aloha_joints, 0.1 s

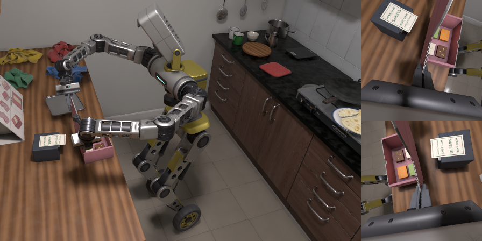R joints 102 46 -102 84 -59 67 -48, 526 -159 145, 8 49 -87, 99 -17 0, 2. L joints 96 32 -94 60 -58 80 -68, 566 136 144, -5 -50 -87, -100 9 0, 2. Torso joints 356. Base. Camera 875 1224 1141, -48 -64 -60, -84 54 8
[1.668, 0.550, -1.632, 1.056, -1.011, 1.396, -1.195, 0.02, 1.789, 0.797, -1.782, 1.470, -1.033, 1.162, -0.832, 0.02, 0.356, 0.000, 0.000, 0.000]

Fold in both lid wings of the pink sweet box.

[1.715, 0.686, -1.686, 1.346, -1.092, 1.190, -0.796, 0.00, 1.893, 0.865, -1.894, 1.694, -1.180, 0.982, -0.394, 0.00, 0.356, 0.000, 0.000, 0.000]
